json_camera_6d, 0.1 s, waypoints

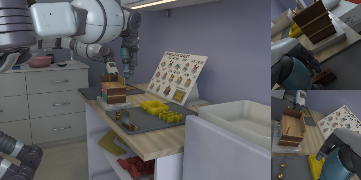R -26 -75 1045, 1 96 28, 21 -27 94, 37, tips 21 18 153, 21 98 154, 8 55 92. L -149 -12 1546, 2 98 18, -47 -15 87, 27, tips 21 -34 153, 34 -82 155, 9 -82 154. Base. Camera 388, 0 -97 -23
{"right": {"position": [-0.026, -0.075, 1.045], "rotation": [-0.977, -0.052, 0.206, 0.212, -0.273, 0.938], "gripper": 0.037, "thumb": [0.021, 0.018, 0.153], "index": [0.021, 0.098, 0.154], "middle": [0.008, 0.055, 0.092]}, "left": {"position": [-0.149, -0.012, 1.546], "rotation": [-0.880, 0.103, -0.464, -0.475, -0.150, 0.867], "gripper": 0.027, "thumb": [0.021, -0.034, 0.153], "index": [0.034, -0.082, 0.155], "middle": [0.009, -0.082, 0.154]}, "base": [0.000, 0.000, 0.000]}

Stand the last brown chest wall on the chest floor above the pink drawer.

{"right": {"position": [-0.026, -0.075, 1.045], "rotation": [-0.978, -0.049, 0.203, 0.208, -0.278, 0.938], "gripper": 0.037, "thumb": [0.021, 0.018, 0.153], "index": [0.021, 0.098, 0.154], "middle": [0.008, 0.054, 0.092]}, "left": {"position": [-0.149, -0.012, 1.546], "rotation": [-0.880, 0.104, -0.464, -0.475, -0.150, 0.867], "gripper": 0.018, "thumb": [0.021, -0.038, 0.153], "index": [0.034, -0.076, 0.155], "middle": [0.009, -0.077, 0.154]}, "base": [0.000, -0.001, 0.001]}
